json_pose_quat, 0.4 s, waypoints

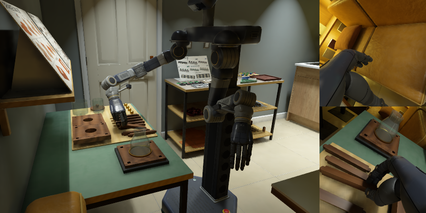R 495 -82 68, -17 1 -99, 7 100 0, 10, tips 16 35 124, 23 57 125, 6 62 125, -10 41 57, -22 41 52. L 223 481 86, 0 0 -100, -70 -72 0, 96, tips 15 12 123, 21 -106 124, 4 -106 125, -13 -107 122, -28 -104 102. Base. Camera 810 1046 547, -41 -86 -32, -90 43 0
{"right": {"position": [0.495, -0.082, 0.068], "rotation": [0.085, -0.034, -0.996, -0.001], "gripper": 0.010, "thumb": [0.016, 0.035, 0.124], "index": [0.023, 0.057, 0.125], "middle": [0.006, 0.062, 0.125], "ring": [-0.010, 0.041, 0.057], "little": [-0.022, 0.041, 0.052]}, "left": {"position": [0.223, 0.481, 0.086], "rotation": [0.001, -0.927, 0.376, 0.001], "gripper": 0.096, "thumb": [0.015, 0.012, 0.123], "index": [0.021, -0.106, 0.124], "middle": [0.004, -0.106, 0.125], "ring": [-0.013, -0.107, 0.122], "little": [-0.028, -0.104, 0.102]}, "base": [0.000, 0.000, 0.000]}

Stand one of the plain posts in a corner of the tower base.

{"right": {"position": [0.518, -0.033, 0.132], "rotation": [-0.158, -0.035, -0.987, 0.005], "gripper": 0.000, "thumb": [0.016, 0.046, 0.120], "index": [0.022, 0.053, 0.123], "middle": [0.006, 0.054, 0.122], "ring": [-0.010, 0.042, 0.056], "little": [-0.021, 0.041, 0.051]}}
